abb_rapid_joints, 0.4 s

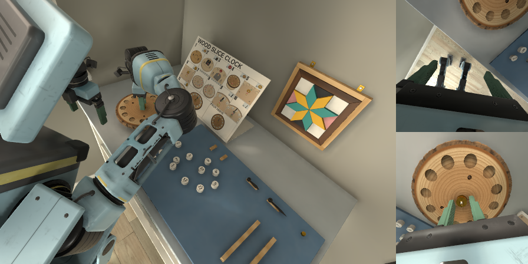R joints 146 16 -102 78 -71 88 121, 589 -64 70, 0 0 -100, 88 48 0, 34. L joints 148 10 -75 107 -65 100 -78, 370 -18 161, 0 0 -100, 0 -100 0, 110. Torso joints 225. Base. Camera 62 -487 624, 66 20 -73, 41 -91 12
T_ROB_R: MoveAbsJ [146.5,16.0,-101.6,78.0,-71.4,87.6,121.4], vmax, fine, tool0;
T_ROB_R: g_MoveTo 33.7;
T_ROB_L: MoveAbsJ [147.9,10.1,-75.5,107.3,-65.4,100.3,-77.9], vmax, fine, tool0;
T_ROB_L: g_MoveTo 110.0;
Set_torso [224.6];
Set_base [0.0,0.0,0.0];

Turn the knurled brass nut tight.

T_ROB_R: MoveAbsJ [143.1,16.8,-96.6,78.5,-75.5,90.4,68.7], vmax, fine, tool0;
T_ROB_L: MoveAbsJ [147.8,10.1,-75.6,107.4,-65.5,100.3,-77.9], vmax, fine, tool0;
Set_base [-0.1,-0.1,0.0];
